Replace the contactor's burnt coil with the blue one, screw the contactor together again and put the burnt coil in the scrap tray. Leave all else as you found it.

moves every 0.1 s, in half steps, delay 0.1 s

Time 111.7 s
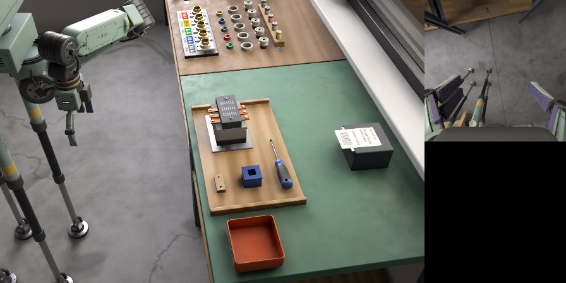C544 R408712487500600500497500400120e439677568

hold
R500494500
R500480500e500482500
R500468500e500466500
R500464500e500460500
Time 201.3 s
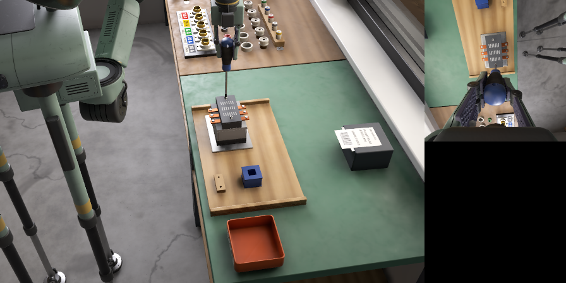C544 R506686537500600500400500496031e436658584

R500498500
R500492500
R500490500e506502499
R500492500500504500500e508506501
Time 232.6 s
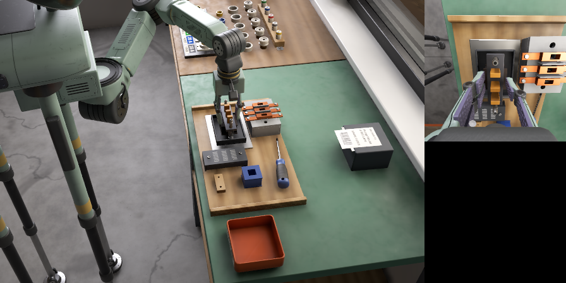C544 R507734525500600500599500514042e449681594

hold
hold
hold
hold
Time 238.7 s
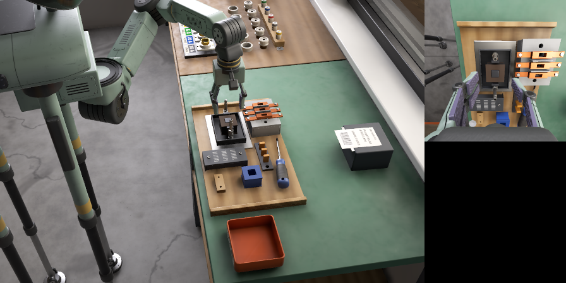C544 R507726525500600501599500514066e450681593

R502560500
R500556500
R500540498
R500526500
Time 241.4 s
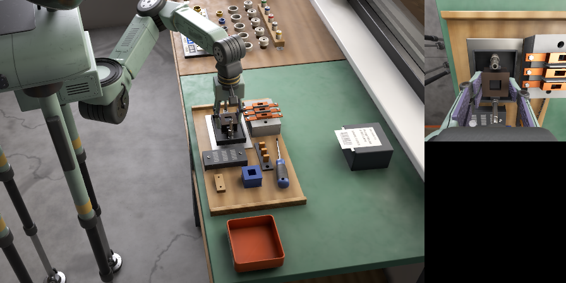C544 R507736525500600501599500514049e451685594

R500412500
R501412494
R503432476
R506454454
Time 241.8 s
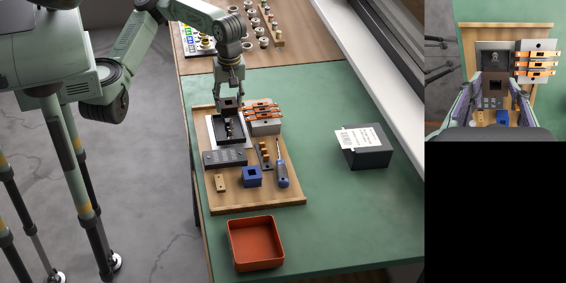C544 R507721525500600501599500514049e450679592

R509474429
R512486409
R513496397e578486445
R514502393498500500500e588504441
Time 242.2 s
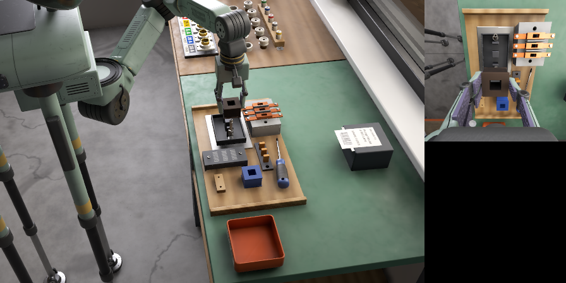C544 R509714511500600501599500514049e460672584

R514506389e587506433
R514508393e586514428
R514510393e578512423
R514514393
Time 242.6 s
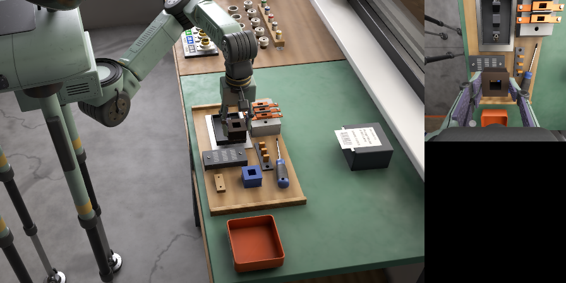C544 R512715488499600501599500514049e478673570

R513516395
R514516393e564520409
R514518391e564532407
R514522393e550520406
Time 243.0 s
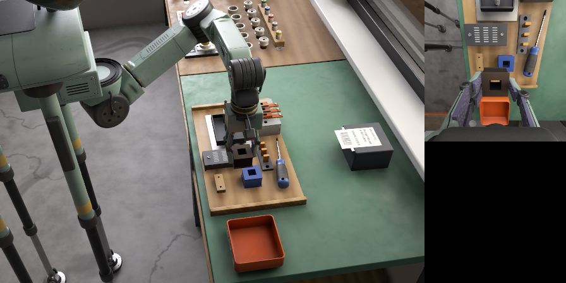C544 R514718466500600501599500514049e492674551

R513522397
R513522395
R515524395
R513526395498502500500
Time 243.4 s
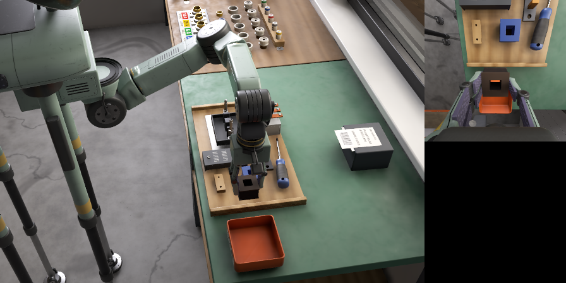C544 R517724441499600501599501514049e502677525

R512528405
R512528419
R509524445
R506518469
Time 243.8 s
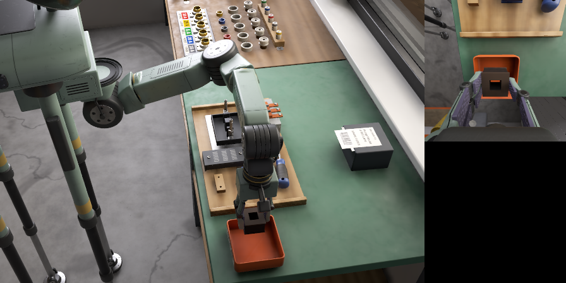C544 R519729424499600501599501513049e504680511

R504508486
hold
hold
hold
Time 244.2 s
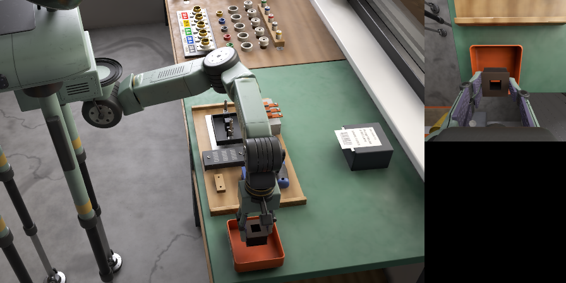C544 R520732419499600500599501513049e504681507

R501506506
R503514508500498498500
R503530510
R501542508
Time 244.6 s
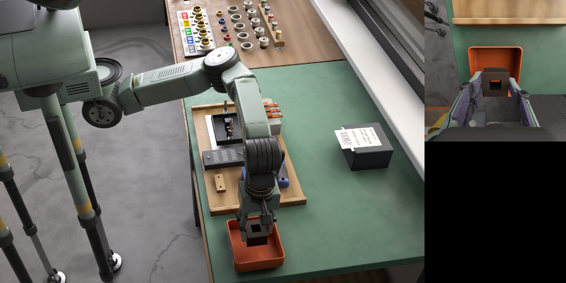C544 R521734420500600500599500514049e504682508

R501546504
R502540500
R500530500
R498520500
